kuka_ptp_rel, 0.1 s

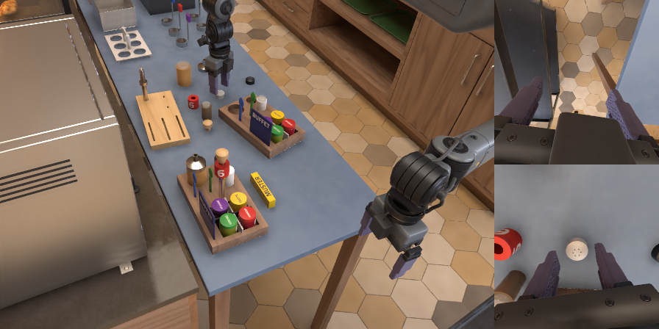R joints 55 68 -115 82 -31 -5 -18, 302 -513 41, 0 0 -100, -84 -54 0, 52. L joints -29 -5 10 129 4 -99 -15, 255 298 179, 0 0 -100, 0 -100 0, 94. Torso joints 628. Base. Camera 698 591 851, -30 -64 -71, -92 38 5

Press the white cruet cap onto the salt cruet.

R: PTP_REL {A1 -0.56, A2 -0.70, A3 -0.02, A4 -0.79, A5 0.43, A6 -0.22, A7 0.13}
L: PTP_REL {A1 -0.01, A2 0.01, A3 -0.05, A4 0.00, A5 0.00, A6 0.01, A7 0.05}
